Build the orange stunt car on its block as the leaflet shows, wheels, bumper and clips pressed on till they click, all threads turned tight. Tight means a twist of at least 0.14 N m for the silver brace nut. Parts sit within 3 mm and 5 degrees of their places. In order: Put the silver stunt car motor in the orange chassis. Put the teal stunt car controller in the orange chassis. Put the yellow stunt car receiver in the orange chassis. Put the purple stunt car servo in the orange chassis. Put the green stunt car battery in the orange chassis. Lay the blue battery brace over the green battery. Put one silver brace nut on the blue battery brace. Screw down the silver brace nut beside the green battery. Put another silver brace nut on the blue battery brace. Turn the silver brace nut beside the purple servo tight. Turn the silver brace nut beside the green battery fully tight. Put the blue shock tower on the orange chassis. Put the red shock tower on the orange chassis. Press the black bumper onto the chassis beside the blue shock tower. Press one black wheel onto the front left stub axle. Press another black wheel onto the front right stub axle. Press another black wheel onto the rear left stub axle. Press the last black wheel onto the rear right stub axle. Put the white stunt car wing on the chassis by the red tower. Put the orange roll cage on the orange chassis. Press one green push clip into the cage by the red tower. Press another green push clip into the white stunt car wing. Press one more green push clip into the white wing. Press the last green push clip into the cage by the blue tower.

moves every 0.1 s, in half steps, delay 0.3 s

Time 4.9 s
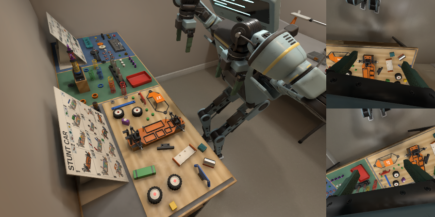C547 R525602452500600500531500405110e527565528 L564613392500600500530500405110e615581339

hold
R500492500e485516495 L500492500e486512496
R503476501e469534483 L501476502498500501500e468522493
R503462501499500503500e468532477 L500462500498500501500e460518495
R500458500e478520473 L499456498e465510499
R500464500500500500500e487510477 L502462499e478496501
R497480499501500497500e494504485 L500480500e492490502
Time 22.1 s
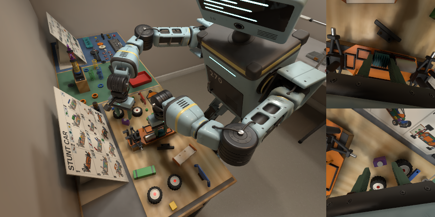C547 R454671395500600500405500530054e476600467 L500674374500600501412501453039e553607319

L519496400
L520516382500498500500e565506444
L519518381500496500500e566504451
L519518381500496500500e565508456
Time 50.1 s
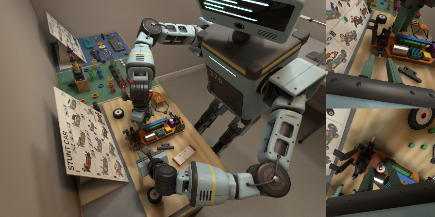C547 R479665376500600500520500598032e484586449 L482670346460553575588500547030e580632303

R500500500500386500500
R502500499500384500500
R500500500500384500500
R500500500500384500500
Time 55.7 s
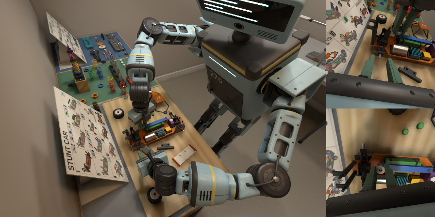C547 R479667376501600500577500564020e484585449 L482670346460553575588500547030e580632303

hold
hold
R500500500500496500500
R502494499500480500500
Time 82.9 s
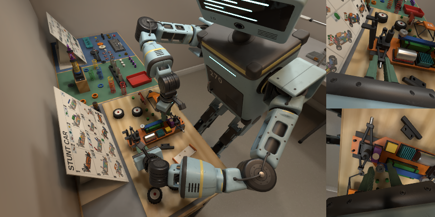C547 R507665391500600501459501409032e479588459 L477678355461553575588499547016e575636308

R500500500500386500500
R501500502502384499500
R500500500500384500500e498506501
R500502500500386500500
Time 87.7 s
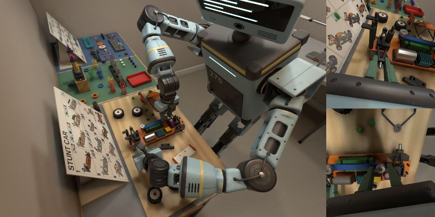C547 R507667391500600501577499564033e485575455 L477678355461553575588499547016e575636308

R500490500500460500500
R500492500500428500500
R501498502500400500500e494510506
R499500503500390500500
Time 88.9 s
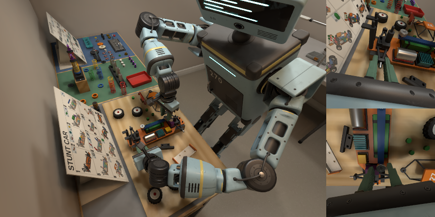C547 R506665391500600500425500566033e481583458 L477678355461553575588499547016e575636308

R501500502500386500500e497512502
R500502500500388500500
R500504500500386500500
R500504500502390499500e499510498
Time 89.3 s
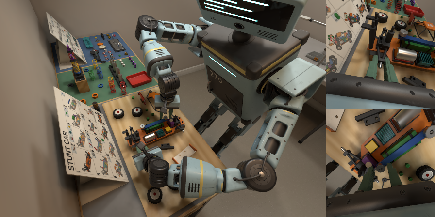C547 R507665391500600501401500486033e480586459 L477678355461553575588499547016e575636308

R500506500502402499500
R500506500500440500500
hold
R500500500500498500500
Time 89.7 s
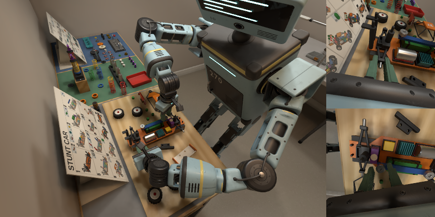C547 R506666391500600501444500417033e479589459 L477677355461553575588499547016e575636308

hold
hold
R501498502
R499496503499500498468
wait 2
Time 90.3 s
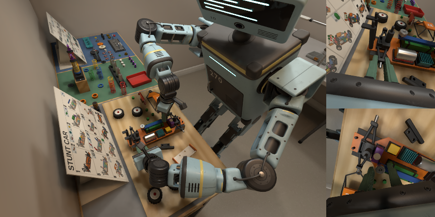C547 R506667391500600501459500409033e479590459 L477678355461553575588499547016e575636308

hold
R500500500500506500500
R500500500500534500500
R500500500500566500500
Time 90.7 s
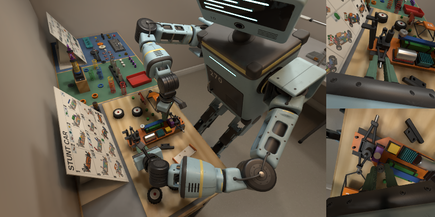C547 R506666391500600500459500409021e479590460 L477678355461553575588499547016e575636308

R500500500500586500500e504486495
R500500500500594500500
R500500500500600500500
R500500500500600500500
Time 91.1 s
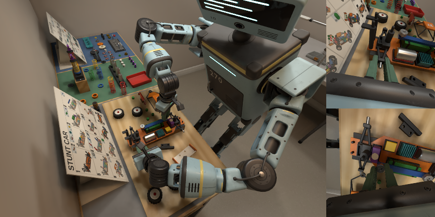C547 R506666391500600500437500423020e479589460 L477678355461553575588499547016e575636308

R499500498500600500500e504488495
R499500498500600500500
R499500498500600500500e506482494
R499500498500600500500
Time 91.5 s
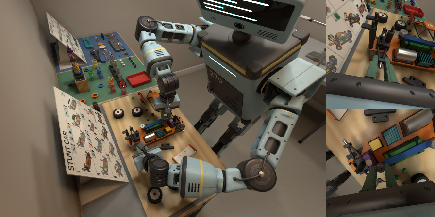C547 R506666391501600500403501476020e479587460 L477678355461553575588499547016e575636308

R499500498500600500500
R499500498500598500500
R497500499500580500500
R498500501500558500500e506488494
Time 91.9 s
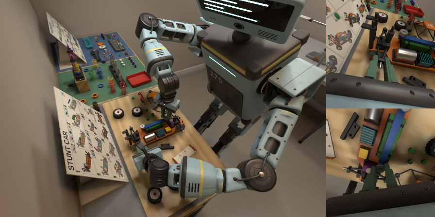C547 R507666391500600500413500549020e481584458 L477678355461553575588499547016e575636308

R498500501500534500500
hold
hold
R500500500500502500511
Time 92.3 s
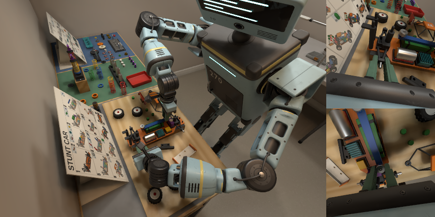C547 R506666391501600500464500593021e481581458 L477678355461553575588499547016e575636308

hold
hold
hold
R500498500500496500500
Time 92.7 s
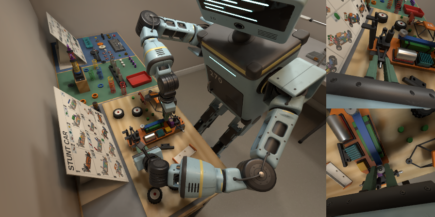C547 R506666391501600500468500595021e482581458 L477678355461553575588499547016e575636308

R500484500500468500500
R500468500500438500500
R496468498500424500500
R487478494500422500500
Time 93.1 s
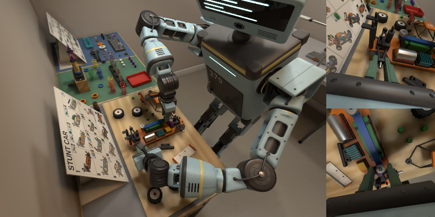C547 R506666391501600500464500593032e482581458 L477678355461553575588499547016e575636308

R464488481500424500500
R437494467500424500500
R418498457500424500500
R411500454500424500500
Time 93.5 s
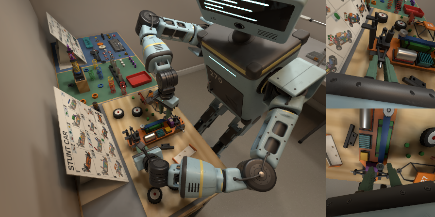C547 R504660390501600500420500560032e481581460 L477678355461553575588499547016e575636308

R419502459500424500500
R433504464498424501500e506520471
R459506477498422501500
R482508489500422500500
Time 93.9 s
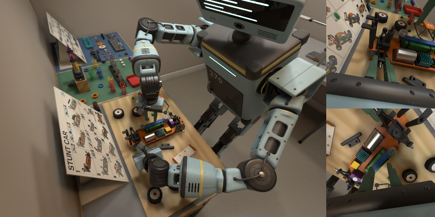C547 R489659381501600501401501514032e480588456 L477678355461553575588499547016e575636308

R494510497500422500500
R500514500498422501500
R500518500498424501500
R500518500500426500500
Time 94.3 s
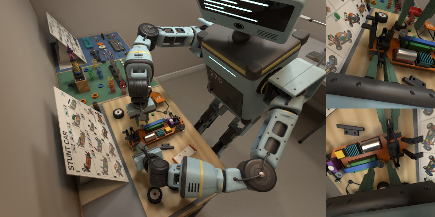C547 R479661376501600501413502450032e481592452 L477678355461553575588499547016e575636308

R500516500500452500500
R500514500500482500500
R500512500
hold
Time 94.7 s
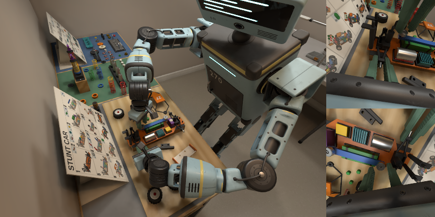C547 R479664376501600501452501412032e481596452 L477678355461553575588499547016e575636308

hold
hold
R501502502500500500468
hold
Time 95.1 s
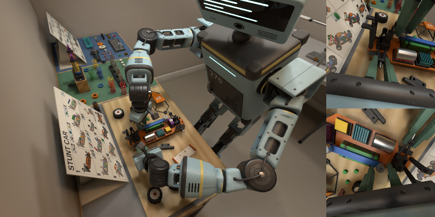C547 R478666376501600501455501410032e481598452 L477678355461553575588499547016e575636308

R500500500
hold
R500500500500516500500
R500500500500548500500
R500500500500576500500e502488499
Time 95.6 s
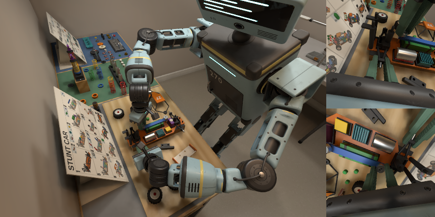C547 R479666376501600500455501410021e481598452 L477678355461553575588499547016e575636308

R500500500500590500500
R500500500500598500500
R500500500500600500500
R500500500500600500500
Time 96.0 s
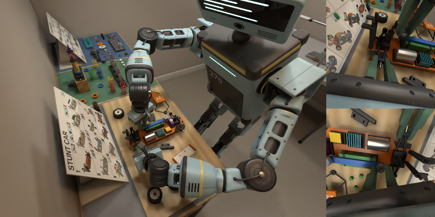C547 R479667376501600500429501430021e481597452 L477678355461553575588499547016e575636308

R499500498500600500500e503486498
R499500498502600499500
R497500499502602499500
R498500501500602500500
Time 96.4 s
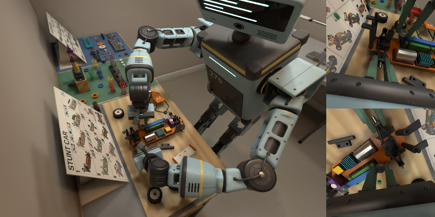C547 R479667376501600500400501497021e481595452 L477678355461553575588499547016e575636308

R498500501500602500500
R498500501500592500500
R498500501501572502500e504486495
R498500501501548502500
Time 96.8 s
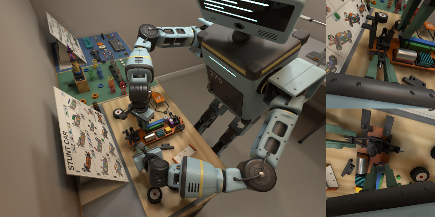C547 R479667376502600500425501566021e481593451 L477678355461553575588499547016e575636308

R498500501500524500500
hold
hold
R499500503500502500511 L502498499500500500514
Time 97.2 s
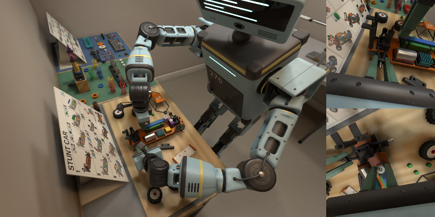C547 R479667376501600499469501595021e482590450 L477678355461553575588499547016e575636308

hold
hold
L500500500
R501492497 L502498496
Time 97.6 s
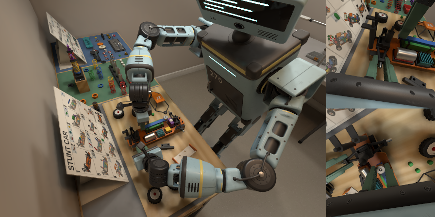C547 R479667376501600499472501596028e482590451 L477678355461553575588499547017e575636308

R501474497 L507490484
R499468519500514500500 L515480473
R498482561500542500500 L521474465
R496500597502566499493 L528478468491508508491
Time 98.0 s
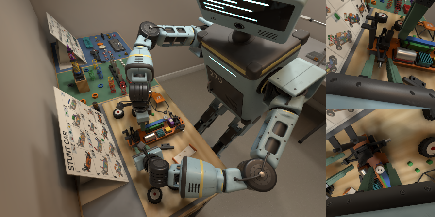C547 R479666376501600499473501596032e482590451 L477677354461553575588499547030e575635308

R496508613502576499500e481470596 L538488478473528525500
R498514617501580502500e490468600 L550498487457546538500
R498516617501584502500 L558500488447554544500
R498516617502584499500 L561504486445556545500e538474474
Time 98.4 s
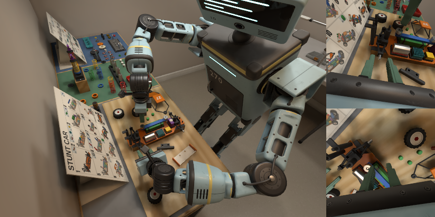C547 R478662388501600500501500600025e479585462 L481673347461554574589502545029e580633304

R495512616502580499500 L558498485449560543500e537470476
R498516605502572499500e505514601 L558500485449566540500e533476481
R499512579502556499500e506524582 L560502484451570535500e530480485
R497504548500536500500 L560498484454570533500e529478486
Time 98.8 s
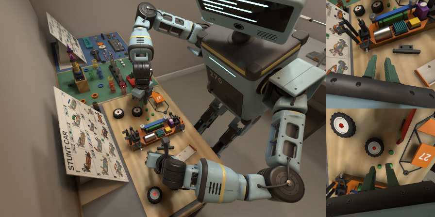C547 R477665414500600500560500580025e478579485 L493672344468569565591541501021e587629298

R499504519 L560502484455572530500e529480486
R499502503503504501500 L560500484456576528500e525478488
L557498483458578524500
L559498482462580517500
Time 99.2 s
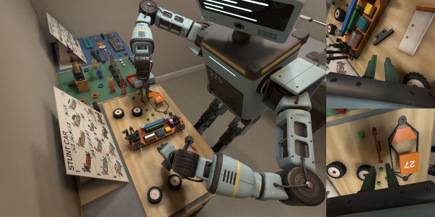C547 R477668432500600500588500548025e479582503 L506672341476583551561553441021e595623295

L560500484462582515500
L560498484465584511500
L562498483467586507500e518480495
L559496482470586504500e516478496
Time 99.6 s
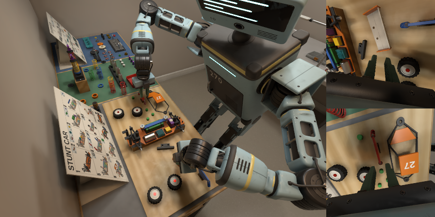C547 R477668432500600501589500546025e479582502 L520671337485593534504535406021e601619292

L559496482471586498500e516482496
L552496486475578496500
L540498489480560498500
L523498492488538500500
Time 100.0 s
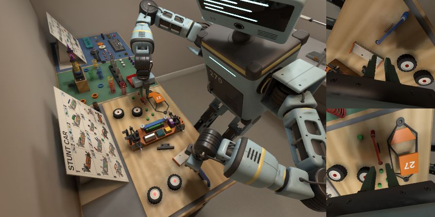C547 R477668432500600501589500546025e479582502 L533671333495599515443510418021e606615291

L510500497495516499500
hold
L500500500
hold
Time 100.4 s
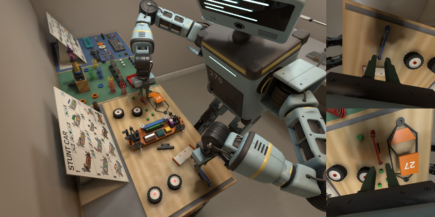C547 R477668432500600501589500546025e479582502 L542670331500600501412501452021e609614290

L499508498
L498524497501498502500
L498538497
L499546498498498501500
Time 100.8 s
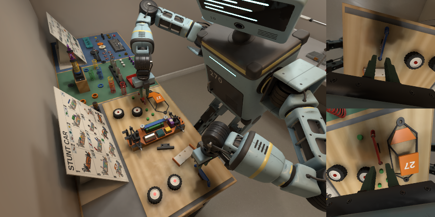C547 R477668432500600501589500546025e479582502 L542670330501600501412501453021e608614290

L498540501
L500526500500500500500
L500512500500500500479
hold
